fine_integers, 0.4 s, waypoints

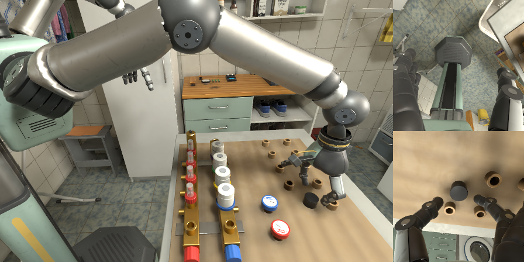R 475 -725 64, 1 0 -100, 52 86 0, 50, tips 0 -35 144, 23 102 129, 0 33 146, -23 102 129. L 408 -47 239, 0 0 -100, 0 -100 0, 126, tips 0 76 145, 23 -74 147, 0 -74 147, -23 -74 147. Base. Camera 6 -770 482, 60 61 -52, 69 -72 -4
47547,-72482,6397,8385,30186,-30,4974,0,-3452,14439,2303,10249,12907,0,3292,14638,-2303,10231,12906,40796,-4696,23898,-31393,1,24,12610,0,7575,14486,2303,-7408,14653,0,-7408,14653,-2303,-7408,14653,0,0,0

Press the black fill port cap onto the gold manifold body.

47503,-72428,5435,8432,30145,-49,4645,0,-3169,14391,2303,10204,12956,0,2805,14540,-2303,10185,13002,40848,-4699,23871,-31386,-1,32,12610,0,7575,14485,2303,-7408,14653,0,-7408,14653,-2303,-7408,14653,-13,4,0
